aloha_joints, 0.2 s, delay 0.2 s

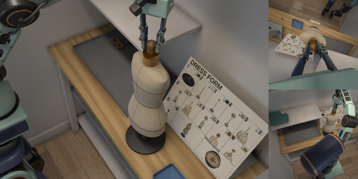R joints 58 30 52 65 157 -95 135, 495 -242 518, 0 0 -100, -54 84 0, 32. Torso joints 442. Base. Camera 23 -837 1168, 38 54 -75, 83 -56 1
[1.004, 0.531, 0.900, 1.128, 2.733, -1.656, 2.359, 0.23, 0.442, 0.000, 0.000, 0.000]

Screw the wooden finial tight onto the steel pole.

[0.999, 0.528, 0.891, 1.128, 2.736, -1.655, 2.392, 0.40, 0.442, 0.000, 0.000, 0.000]
